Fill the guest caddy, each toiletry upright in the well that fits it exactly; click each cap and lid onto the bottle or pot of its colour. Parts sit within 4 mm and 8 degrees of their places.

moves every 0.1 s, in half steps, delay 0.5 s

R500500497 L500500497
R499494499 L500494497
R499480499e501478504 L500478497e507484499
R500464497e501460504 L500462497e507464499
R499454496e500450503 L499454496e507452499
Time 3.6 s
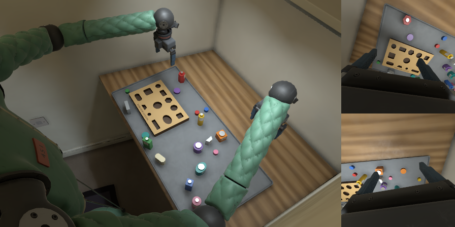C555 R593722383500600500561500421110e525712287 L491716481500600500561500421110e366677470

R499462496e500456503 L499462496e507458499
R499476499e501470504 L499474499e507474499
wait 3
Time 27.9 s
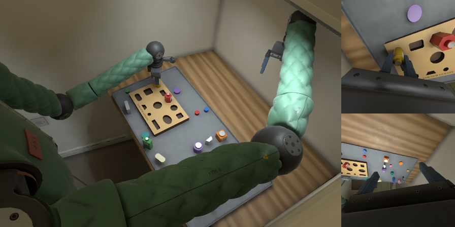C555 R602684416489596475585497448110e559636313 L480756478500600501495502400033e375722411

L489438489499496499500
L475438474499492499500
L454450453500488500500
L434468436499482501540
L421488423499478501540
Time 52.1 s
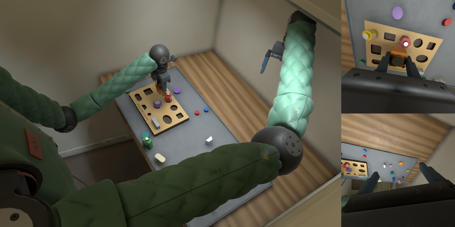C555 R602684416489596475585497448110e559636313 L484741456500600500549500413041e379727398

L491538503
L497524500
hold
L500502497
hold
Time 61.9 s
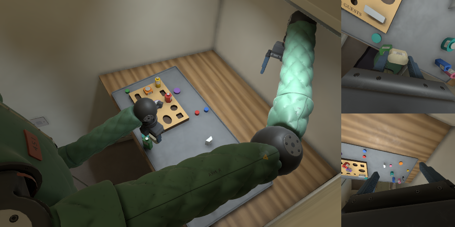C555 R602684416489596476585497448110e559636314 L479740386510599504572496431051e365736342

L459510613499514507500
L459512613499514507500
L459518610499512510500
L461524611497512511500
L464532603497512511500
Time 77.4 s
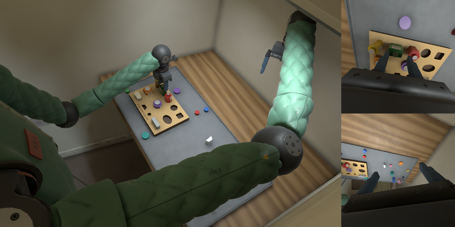C555 R602684416489596475585497448110e559636313 L488749463500600499549499413048e382725402

L525488386499522493500
L525490388499522493500
L525492386500522494500
L524494387501522496500
L524496387501522496500e514508461
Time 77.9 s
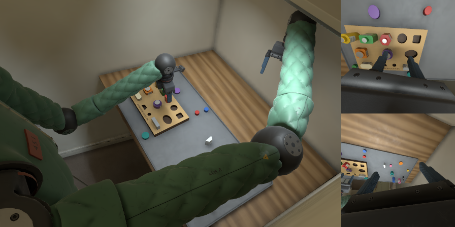C555 R602684416489596475585497448110e559636313 L494741437502600501532500405054e382728396

L525496388501522496500
L524498387500522497500
L524498387500522497500
L524500387501522499500
L525502388501522499500
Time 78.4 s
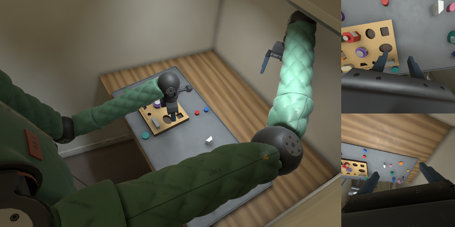C555 R602684416489596475585497448110e559636313 L500738408507600500513499401054e382731386

L525504388500522500500
L524504390501522501500
L522508388503522503500
L522510391501522504500
L522518394500520506500
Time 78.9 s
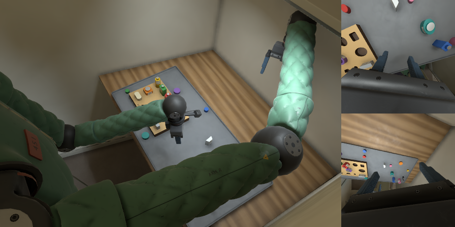C555 R602684416489596475585497448110e559636314 L507738379509600500493501400054e386732377

L519522408500518506500
L515532427500514508500
L509534452500510508500
L502534476
L499528490499502501500
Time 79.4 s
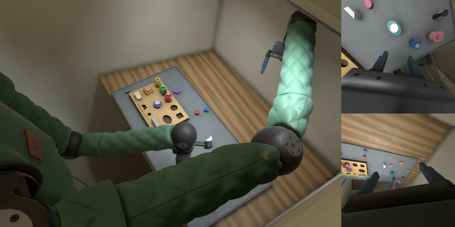C555 R602684416489596476585497448110e559636314 L514740351507600500474502404054e394732369

L497516497499500501500
L497506500
hold
hold
hold
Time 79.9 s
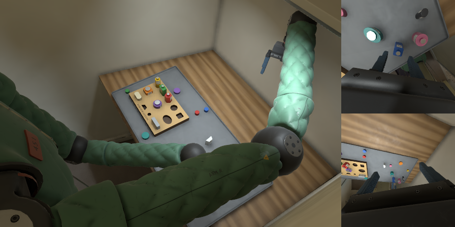C555 R602684416489596476585497448110e559636314 L517748337501600500465501406054e400732363

hold
L499500501
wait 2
L497502500
L497514500
L499528501
L499540501
L499544501
L497538500
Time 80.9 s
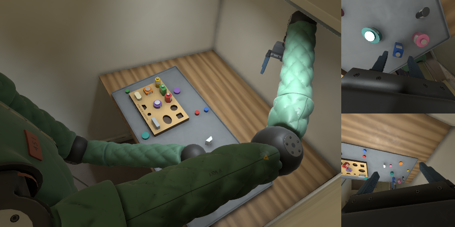C555 R602684416489596476585497448110e559636314 L517749337500600500465500406054e399732363

L497526500500500500481
L497514500
hold
hold
L499500501499500499465
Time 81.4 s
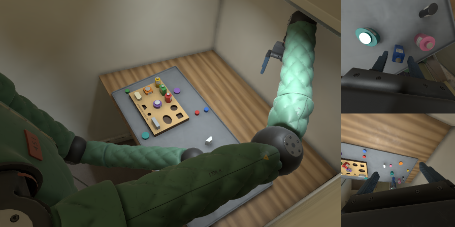C555 R602684416489596476585497448110e559636314 L517757337500600500465500406054e398732363

hold
hold
hold
L497498500
L497486503
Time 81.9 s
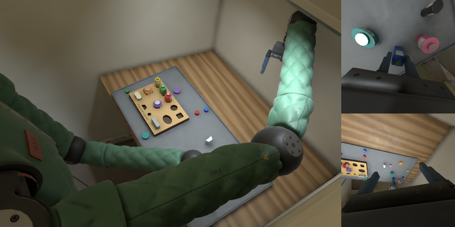C555 R602684416489596476585497448110e559636314 L517760337500600500465500406035e397732363

L497472511501498499500
L495460535501490499500
L491456562500482500500e503498509
L489460586499476501500
L488468599501472501500
L488474607501470501500
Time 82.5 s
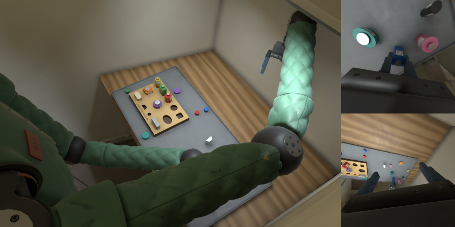C555 R602684416489596476585497448110e559636314 L517758338500600499465499406029e397732363

L489478609500470500500
L489482612500468500500
L488486610503470500500
L488488610503470500500
L488488610500468500500
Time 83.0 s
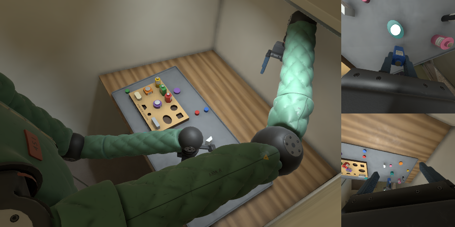C555 R602684416489596476585497448110e559636314 L515749354500600500481500402029e396732366

L488492607500468500500
L488494613500470500500
L488496610501470499500
L488498613501468499500
L489508603501470501500
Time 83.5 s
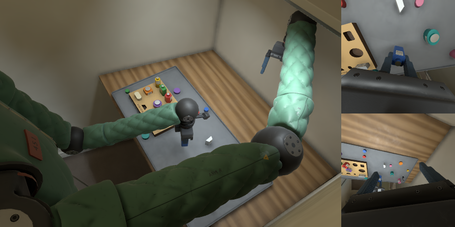C555 R602684416489596476585497448110e559636313 L513745383500600500508500400029e394731374

L491514593501474501500
L492526572501480499500
L493534549501486499500
L496534524
L499528507500498500500
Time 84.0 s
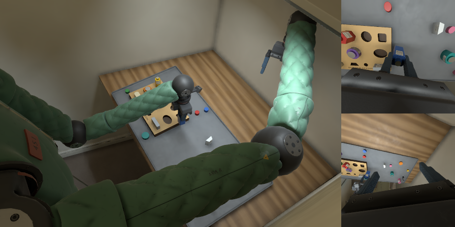C555 R602684416489596476585497448110e559636313 L510743414500600499538499407029e395730380

L499516499
hold
hold
hold
hold
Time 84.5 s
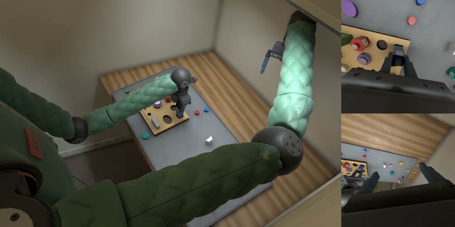C555 R602684416489596476585497448110e559636313 L509750428500600500550500413029e395729384

hold
L499500499
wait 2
L499502499
L499506499501500501500
L499510499
L500512500
L500512500
L499512499
L499510499
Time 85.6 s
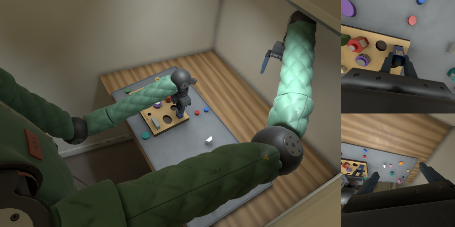C555 R602684416489596475585497448110e559636313 L509752428500600500550500413029e395729384

L499512499
L499510499
L499512499
L499512499
L499512499
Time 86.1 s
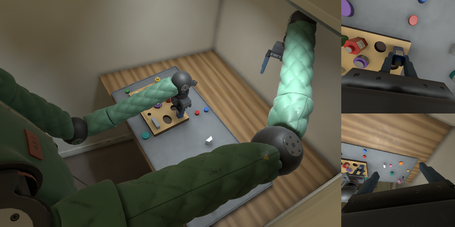C555 R602684416489596475585497448110e559636313 L509755428499600500550500413029e395729384

L499508499
hold
hold
L499500499
hold
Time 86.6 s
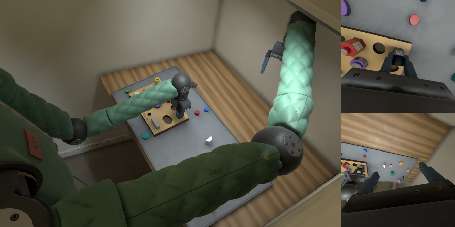C555 R602684416489596475585497448110e559636313 L509758428499600500550500413029e394729383

hold
hold
L499500499500500500515
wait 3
L497494500
L499478501
L503460497
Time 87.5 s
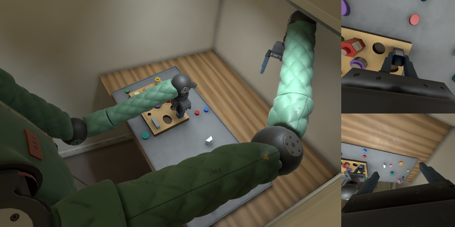C555 R602684416489596475585497448110e559636313 L509758428499600500550501413033e394729383

L509442489
L520438475501498499500
L539450456501494499500
L554474438500490500496
L569492424500488500500
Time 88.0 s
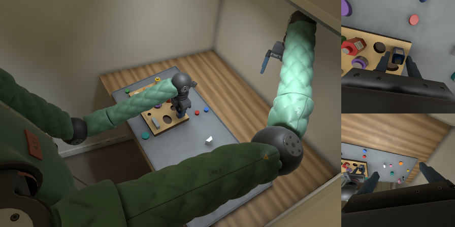C555 R602684416489596475585497448110e559636313 L509756428499600500550501413044e394729384

L574506419500488500500
L573516417500488500500
L573522417499488499500
L571528421499490499500e554484467
L561532431500490500500e541484496
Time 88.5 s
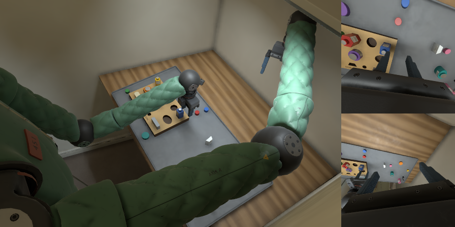C555 R602684416489596475585497448110e559636313 L519744418500600501554501416044e403728380

L546538449501492499500e530486502
L529542466e518492493
L513536482499498499500e511496492
L501526493
L499512501
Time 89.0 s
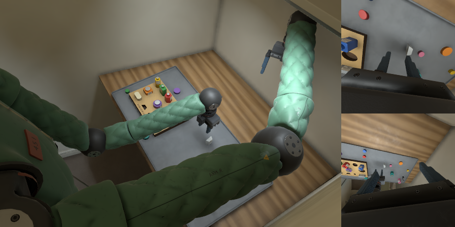C555 R602684416489596476585497448110e559636313 L538750397500600500562500422040e418725368

hold
hold
L497500500
hold
hold
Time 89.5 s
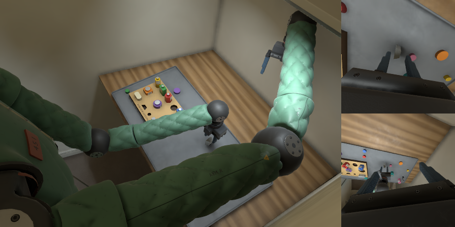C555 R602684416489596476585497448110e559636313 L544758391499600500565501424040e422724367

L496500501
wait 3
L497510500500498500500
L497520500500496500500
L497526500
L499526499
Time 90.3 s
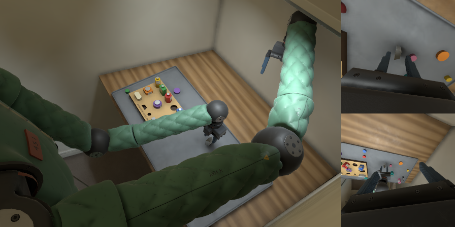C555 R602684416489596476585497448110e559636313 L543758391500600500565500424040e421724367

L497524500
L497516500499500499481
L497508500
L497504500
hold
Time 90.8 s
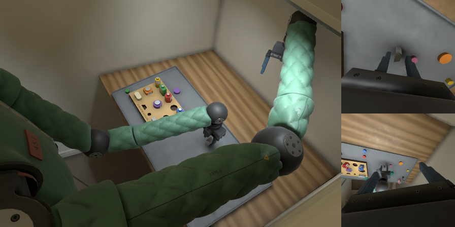C555 R602684416489596476585497448110e559636313 L543762391500600500566500425040e421724366

L497502500501500499479
hold
hold
hold
L497492500
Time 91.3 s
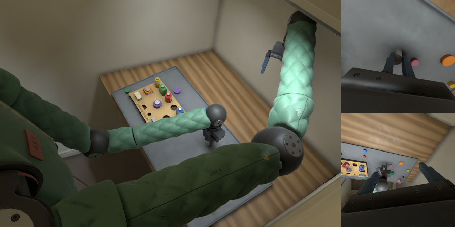C555 R602684416489596476585497448110e559636313 L543765391500600500566500425021e420724366

L497476500500498500500
L489458506500494500500
L473442515500488500500
L455438528500480500500
L437444539499472501500
L427454546499466501500
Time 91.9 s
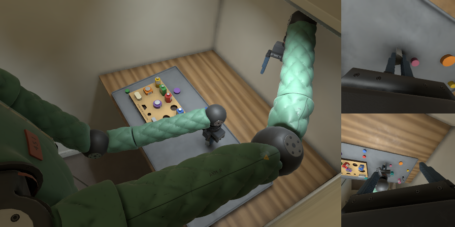C555 R602684416489596476585497448110e559636313 L543765391500600500566500425015e420724366

L420466550501462501500
L418476550501460501500
L416482552500460500500
L416486552500460500500
L418490550501460499500
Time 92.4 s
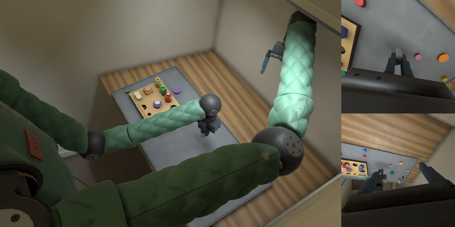C555 R602684416489596476585497448110e559636313 L535752396501600500576499435015e416726365

L418492550503460497500
L418494550504460496500e456512487
L418496550503462497500
L416498552503460497500
L418502550500460497500
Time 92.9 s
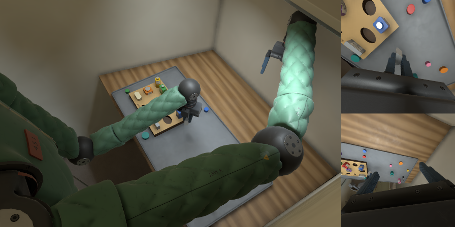C555 R602684416489596476585497448110e559636313 L515745409501600500593499464015e405730361

L418504550500462497500
L418506550500462500500
L419510549499462501500
L420518550497460503500
L423526550494462506500e492502500
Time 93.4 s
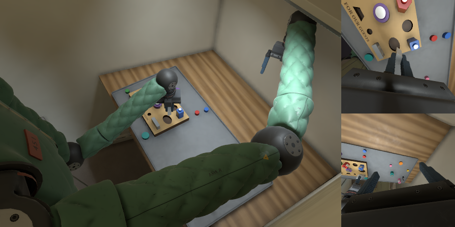C555 R602684416489596476585497448110e559636313 L494743422504600503600496499015e394733355

L436538540494468506500e490502504
L452548531497478506500e489502500
L472550517500486503500e492500494
L487540507
L496526499
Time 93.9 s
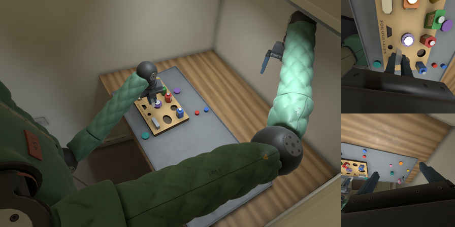C555 R602684416489596476585497448110e559636314 L476745434504600503595495530015e388734350

L499510499
hold
hold
hold
hold
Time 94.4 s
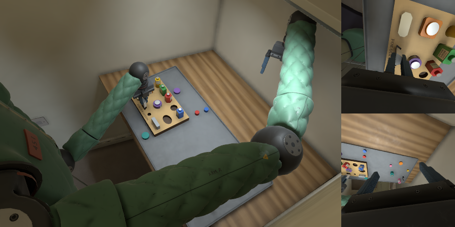C555 R602684416489596476585497448110e559636314 L463756442500600500587500550015e385735349

hold
L501500499
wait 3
L497502500
L496506499
L496510499
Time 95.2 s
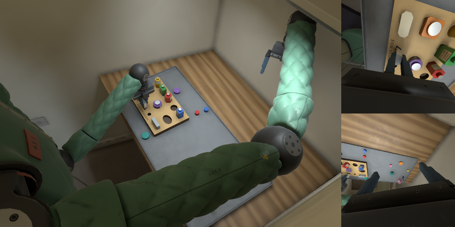C555 R602684416489596475585497448110e559636314 L464757442500600500587500550015e385735348

L499512499
L499512499
L499512499
L499512499
L499514499
L499512499
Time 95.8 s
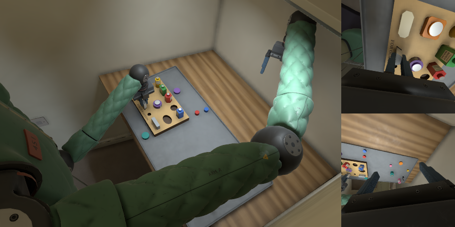C555 R602684416489596475585497448110e559636314 L463758442500600500587500550015e385735348

L499512499
L499510499
L499510499
L499510499
hold
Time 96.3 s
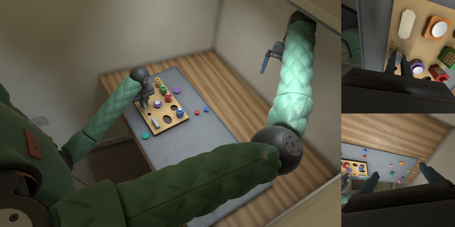C555 R602684416489596475585497448110e559636314 L463761442500600500587500550015e384735348

hold
L499502499500500500515
hold
hold
hold
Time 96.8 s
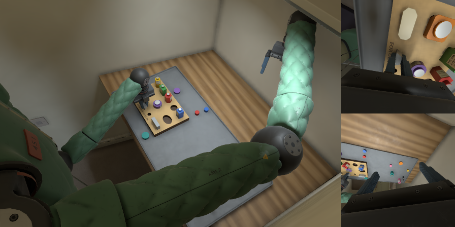C555 R602684416489596476585497448110e559636314 L463764442500600500587500550015e384735347

L499496499
L500482494500502500500
L503464489500504500500
L513450470499508499500
L523444452499514499530
L535448430500520500500
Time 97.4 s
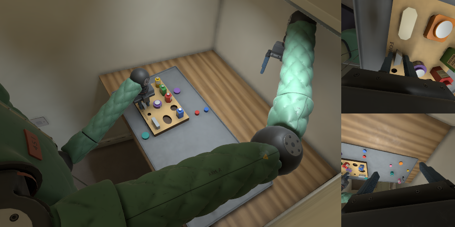C555 R602684416489596475585497448110e559636314 L463764442500600500587500550030e384735347

L539456414500526500500e500500483
L543464404500528497500e483502491
L546470401501530493500e475504497
L546476401501530493500e475502500
L548480397501530493500e485502493
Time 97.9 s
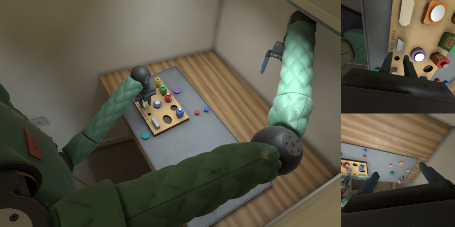C555 R602684416489596475585497448110e559636314 L467753435501600500590499543030e385734346

L548484400503530494500e496498484
L550488397501530496500e503498480
L548490397501530496500e509498483
L549492396500530497500e509500492
L546492399501530499500e508500509
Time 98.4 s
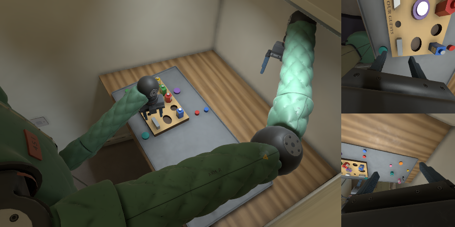C555 R602684416489596475585497448110e559636314 L479745410504600501598496519060e380735342

L548494400501530499500e514498509
L546496399501530499500e520498506
L549496396501530499500e527498513
L548498400501530499500e531498520
L548500400500530500500e537498523
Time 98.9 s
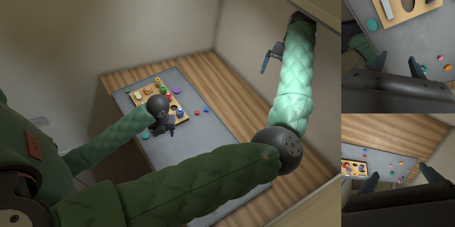C555 R602684416489596475585497448110e559636314 L490742386507600502600493495060e380735338

L548500400501530501500e545496529
L548500400500530503500e552492527
L549506399499532504500e560490542
L549510399500532506500e572486553
L543514407499528507500e576484554
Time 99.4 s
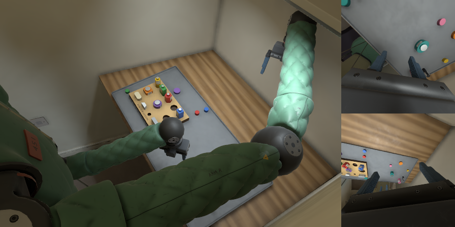C555 R602684416489596476585497448110e559636314 L504741358508600502594493466060e384734341

L540518415497524508500e577480556
L532526432496520507500e566480556
L522532454499514504500e548482548
L509532477499508501500e521490527
L503528492e506496511
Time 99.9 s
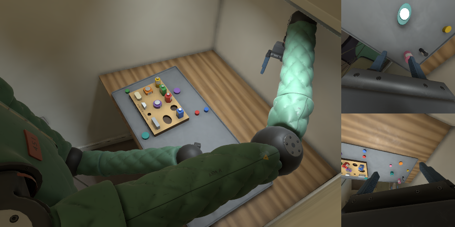C555 R602684416489596476585497448110e559636314 L517742332504600502581498441060e397733350

L497518500
hold
hold
L499500501
hold
